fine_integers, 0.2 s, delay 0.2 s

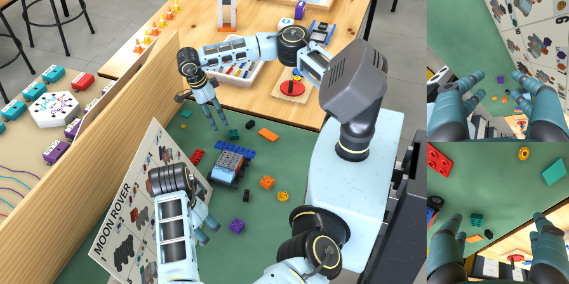R 509 -319 978, -24 -20 -95, 66 -75 -1, 112, tips 18 -66 131, 19 66 131, -19 66 131, -19 -66 131. L 332 184 1095, -8 -25 -97, 95 -32 1, 43, tips 19 30 131, 19 -29 131, -19 -30 131, -19 30 131. Base. Camera 39 718 1973, 29 -64 -71, -92 -39 -3
50945,-31876,97838,28138,10652,-4589,11170,1820,-6613,13088,1857,6597,13124,-1857,6591,13138,-1857,-6615,13105,33187,18353,109450,24143,17292,-3114,4309,1881,2984,13089,1857,-2945,13120,-1857,-2991,13102,-1857,3024,13121,0,0,0

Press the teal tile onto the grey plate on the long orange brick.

57632,-31869,96152,23268,17447,-4027,11170,1824,-6630,13081,1857,6627,13112,-1857,6560,13146,-1857,-6617,13102,33179,18364,109449,24131,17277,-3116,4349,1881,2997,13090,1857,-2925,13110,-1857,-2932,13107,-1857,3053,13132,1,-2,-1
